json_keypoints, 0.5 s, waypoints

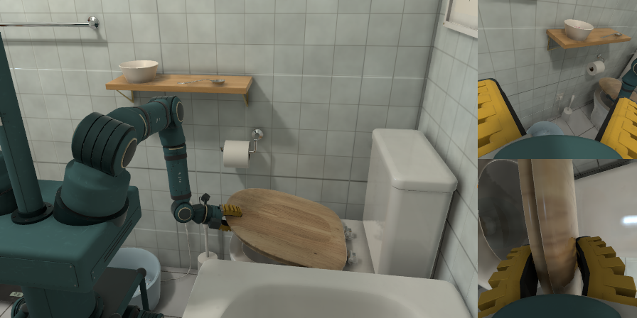R 482 -392 549, 40 -85 -36, 5 -37 93, 38. L 337 351 1085, 83 -52 -21, -53 -85 0, 87. Camera -685 -594 1327, 90 14 -42, 15 -99 -1
{"right": {"points": [434.5, -290.5, 591.9, 480.6, -381.1, 521.8, 483.4, -402.7, 575.8]}, "left": {"points": [237.4, 413.9, 1110.0, 307.9, 305.9, 1085.4, 365.1, 396.3, 1085.0]}}

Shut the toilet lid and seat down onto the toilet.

{"right": {"points": [438.8, -277.6, 513.6, 478.2, -367.4, 431.3, 490.4, -394.7, 515.1]}, "left": {"points": [237.1, 413.7, 1110.0, 307.6, 305.6, 1085.4, 364.9, 396.1, 1085.1]}}
